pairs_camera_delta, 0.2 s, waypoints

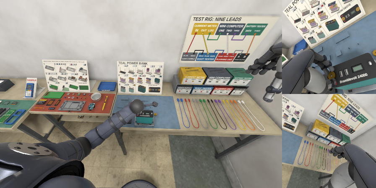R 316 -33 285, 0 70 71, 34 -67 66, 96, tips 15 -12 123, 21 106 124, 4 106 125, -13 107 122, -28 104 102. L -23 123 745, 0 70 71, 17 70 -69, 15, tips 14 -31 124, 23 -62 125, 6 -61 124, -10 -40 61, -21 -40 55. Base. Camera 740, 0 -70 -71

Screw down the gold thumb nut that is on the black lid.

R: position x=-1 y=-1 z=+1 rotation rx=+0.0 ry=+0.1 rz=-0.1 | L: position x=-1 y=+1 z=+1 rotation rx=+0.0 ry=+19.3 rz=+19.6 grip=-15 thumb thumb_x=+1 thumb_y=-5 thumb_z=-1 index index_x=+0 index_y=+2 index_z=+0 middle middle_x=+0 middle_y=+0 middle_z=+0 ring ring_x=+0 ring_y=-1 ring_z=-1 little little_x=+0 little_y=-1 little_z=-1 | base forward=+0 left=+0 turn_left=+0.0
